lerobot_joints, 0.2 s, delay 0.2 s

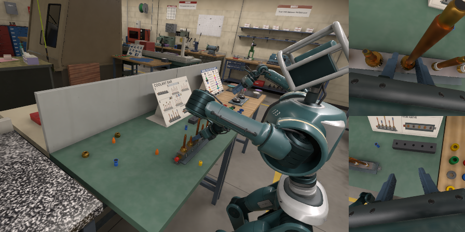R joints 83 99 -57 119 -78 74 2, 401 -405 264, 58 21 -79, 35 -94 1, 50. L joints 105 11 -120 119 -136 74 118, 453 0 65, 70 -7 -71, -10 -99 0, 38. Torso joints 371. Base. Camera 117 833 586, 46 -78 -42, -83 -54 10
{"right_j1.pos": 83.2, "right_j2.pos": 99.3, "right_j3.pos": -57.1, "right_j4.pos": 119.1, "right_j5.pos": -77.6, "right_j6.pos": 74.1, "right_j7.pos": 2.1, "right_grip.pos": 46, "left_j1.pos": 105.3, "left_j2.pos": 10.9, "left_j3.pos": -120.3, "left_j4.pos": 119.1, "left_j5.pos": -135.8, "left_j6.pos": 73.7, "left_j7.pos": 117.9, "left_grip.pos": 34, "t1.pos": 370.9, "forward.pos": 0.0, "left.pos": 0.0, "turn_left.pos": 0.0}

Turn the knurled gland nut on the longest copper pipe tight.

{"right_j1.pos": 83.1, "right_j2.pos": 99.3, "right_j3.pos": -57.3, "right_j4.pos": 119.0, "right_j5.pos": -77.6, "right_j6.pos": 73.9, "right_j7.pos": 1.9, "right_grip.pos": 46, "left_j1.pos": 104.4, "left_j2.pos": 7.5, "left_j3.pos": -119.2, "left_j4.pos": 117.1, "left_j5.pos": -134.2, "left_j6.pos": 75.6, "left_j7.pos": 118.5, "left_grip.pos": 33, "t1.pos": 371.2, "forward.pos": -0.3, "left.pos": 0.5, "turn_left.pos": 0.1}
